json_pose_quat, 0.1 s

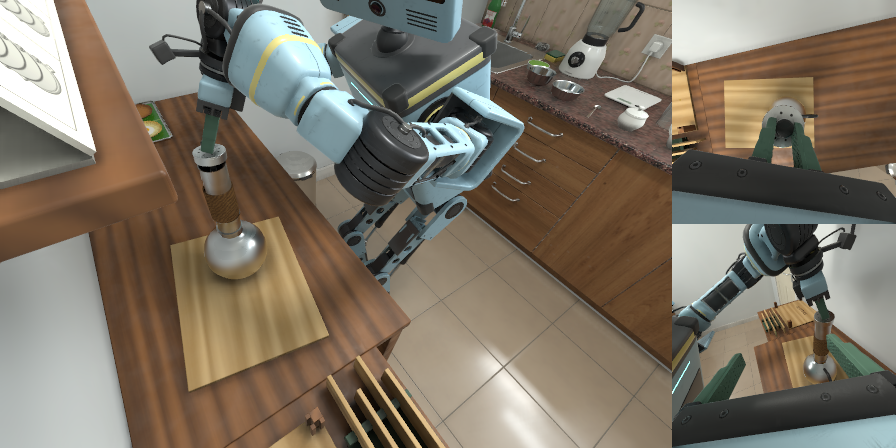R 414 -55 437, 11 94 -32, 99 -9 7, 110. L 551 131 366, 37 5 -93, -22 -97 -14, 22. Base. Camera 548 673 713, -29 -60 -75, -92 39 5
{"right": {"position": [0.414, -0.055, 0.437], "rotation": [0.371, -0.587, -0.563, -0.448], "gripper": 0.110}, "left": {"position": [0.551, 0.131, 0.366], "rotation": [0.050, -0.974, 0.122, -0.183], "gripper": 0.022}, "base": [0.000, 0.000, 0.000]}

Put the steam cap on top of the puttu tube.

{"left": {"position": [0.551, 0.132, 0.361], "gripper": 0.010}}
